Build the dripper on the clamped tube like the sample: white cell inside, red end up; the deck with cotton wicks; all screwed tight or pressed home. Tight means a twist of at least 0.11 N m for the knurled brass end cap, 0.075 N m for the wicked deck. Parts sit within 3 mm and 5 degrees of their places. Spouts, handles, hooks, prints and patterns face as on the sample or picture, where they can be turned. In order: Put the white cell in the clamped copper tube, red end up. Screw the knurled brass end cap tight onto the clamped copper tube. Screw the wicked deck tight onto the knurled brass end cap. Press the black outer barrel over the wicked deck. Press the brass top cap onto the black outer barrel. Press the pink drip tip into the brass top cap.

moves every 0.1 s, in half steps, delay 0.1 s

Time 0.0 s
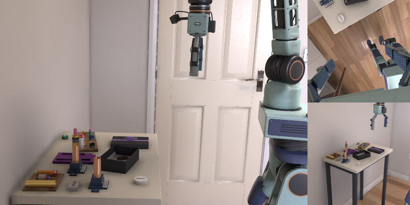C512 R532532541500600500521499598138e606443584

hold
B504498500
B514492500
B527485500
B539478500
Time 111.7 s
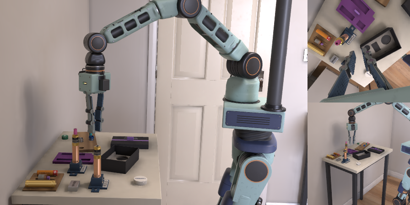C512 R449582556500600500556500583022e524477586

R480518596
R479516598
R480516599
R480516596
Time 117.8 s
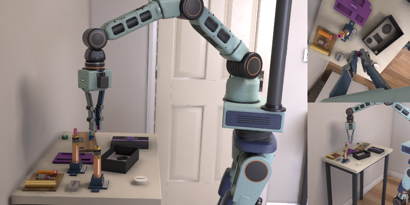C512 R452577541501600501570499572011e527481578

R519490408499504501500
R514502429
R509516455499502499500
R504514479499502499500
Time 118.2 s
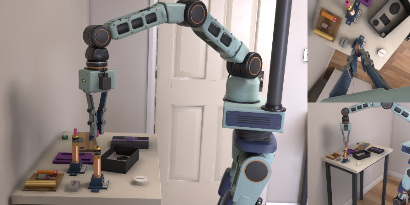C512 R456577523500600501571499570011e527487570

hold
hold
R500498500
R499502499
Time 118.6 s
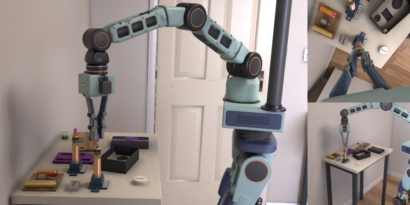C512 R457578522501600500572499569011e527488570

R499512499
R501524499
R501528499
R500526500
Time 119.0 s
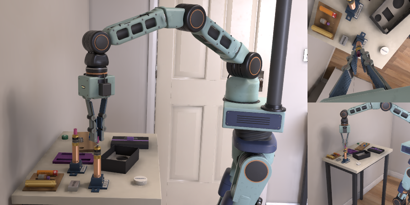C512 R457581522501600501572499569011e526489569

R500524500
R500528500
R500530500
hold
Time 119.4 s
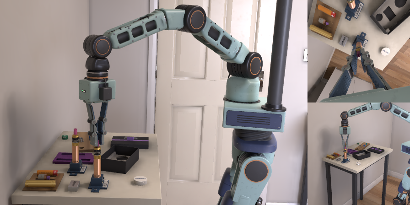C512 R457583522500600500572500569011e526490569

R500530500501500499500
hold
hold
R500520500
R500510500
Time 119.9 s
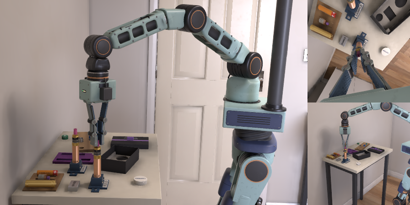C512 R457583522500600500572500569011e527489569

R500504500
R500498500
hold
hold
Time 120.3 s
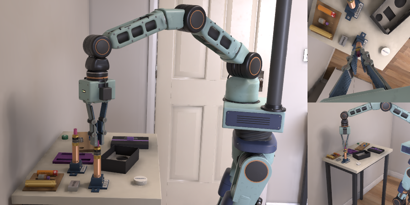C512 R457582522500600500572499569011e527489569

R500498500500500500515
hold
hold
hold
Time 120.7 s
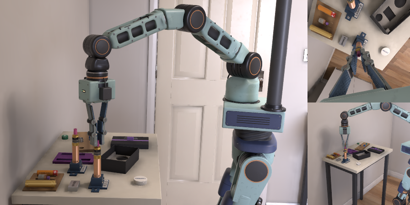C512 R457582522500600500572499569017e527489569

hold
hold
R500492500
R500476500
R501458501500500500529
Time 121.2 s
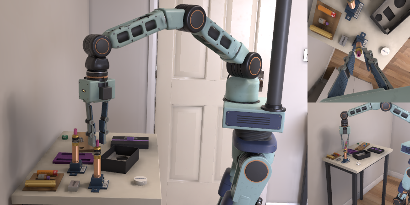C512 R457582522500600501572499569027e527489569

R503444503
R517440511
R538446527
R554458540
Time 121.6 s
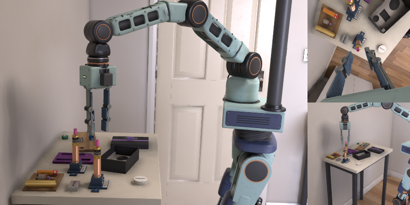C512 R458571523500600500572500569045e529483571

R559474545
R555486541
R542492531
R528496520
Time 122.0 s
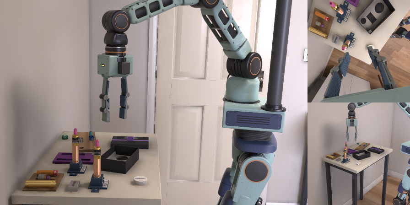C512 R471564532500600500572500569056e542465580

R513498510
hold
hold
hold
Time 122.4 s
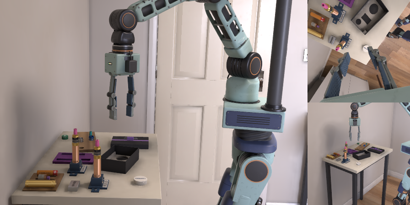C512 R474563534500600500572500569056e543464581

hold
hold
hold
hold
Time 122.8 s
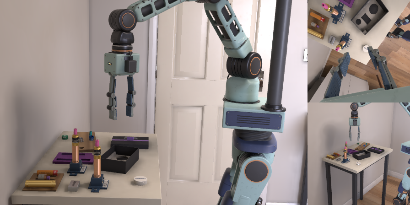C512 R474563534500600500572499569056e543464580

hold
hold
hold
hold
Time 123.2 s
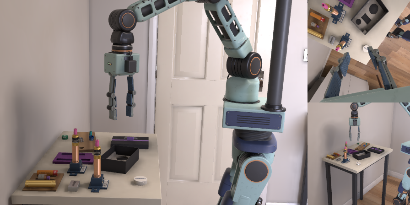C512 R474563534500600500572499569056e543464580

done
